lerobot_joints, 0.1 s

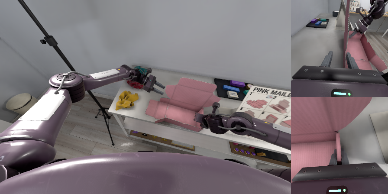R joints 88 92 -127 132 -29 -48 -57, 383 -349 24, 52 -18 -84, -32 -95 1, 10. L joints 77 14 -104 57 -24 54 -129, 545 -114 104, -27 -88 -39, -96 29 0, 44. Torso joints 690. Base. Head 0 54. Camera 127 1 611, 58 0 -81, 0 -100 0
{"right_j1.pos": 88.5, "right_j2.pos": 92.2, "right_j3.pos": -127.0, "right_j4.pos": 132.3, "right_j5.pos": -29.4, "right_j6.pos": -48.1, "right_j7.pos": -56.9, "right_grip.pos": 9, "left_j1.pos": 77.3, "left_j2.pos": 14.2, "left_j3.pos": -103.6, "left_j4.pos": 57.0, "left_j5.pos": -23.9, "left_j6.pos": 54.2, "left_j7.pos": -129.2, "left_grip.pos": 40, "t1.pos": 690.1, "forward.pos": 0.0, "left.pos": 0.0, "turn_left.pos": 0.0, "pan.pos": 0.0, "tilt.pos": 54.4}

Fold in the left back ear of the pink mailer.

{"right_j1.pos": 87.5, "right_j2.pos": 92.3, "right_j3.pos": -127.9, "right_j4.pos": 132.1, "right_j5.pos": -24.5, "right_j6.pos": -49.3, "right_j7.pos": -60.8, "right_grip.pos": 7, "left_j1.pos": 80.5, "left_j2.pos": 8.7, "left_j3.pos": -111.2, "left_j4.pos": 55.1, "left_j5.pos": -26.9, "left_j6.pos": 46.9, "left_j7.pos": -129.1, "left_grip.pos": 40, "t1.pos": 690.1, "forward.pos": -0.1, "left.pos": -0.1, "turn_left.pos": 0.0, "pan.pos": 0.0, "tilt.pos": 54.4}
